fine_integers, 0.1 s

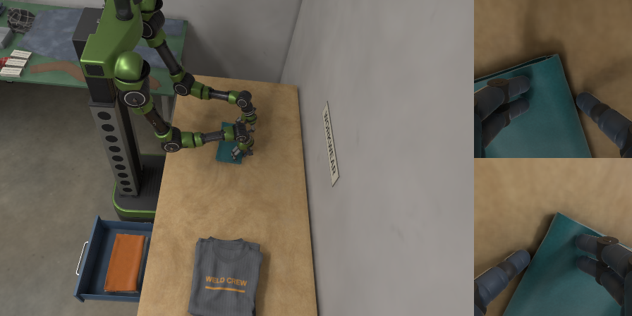R 576 -142 826, -16 -8 -98, -89 -42 18, 44, tips 0 -31 145, 12 30 146, -12 30 146. L 600 58 827, -15 10 -98, 84 -51 -18, 45, tips 0 32 145, 12 -30 147, -12 -30 146. Base. Camera 383 -1261 2432, 9 56 -82, 99 -1 10
57595,-14189,82564,25265,-15942,-1440,4412,0,-3125,14535,1152,2987,14644,-1151,3006,14643,60003,5826,82670,-25954,-14598,1311,4467,0,3162,14530,1151,-3013,14651,-1152,-3016,14645,0,0,0

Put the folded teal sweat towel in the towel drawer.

57623,-14220,82063,25268,-15945,-1439,4456,0,-3129,14530,1151,3016,14648,-1151,3038,14642,60116,5812,82239,-25968,-14602,1290,4525,0,3158,14535,1152,-3038,14656,-1151,-3102,14646,-1,1,0
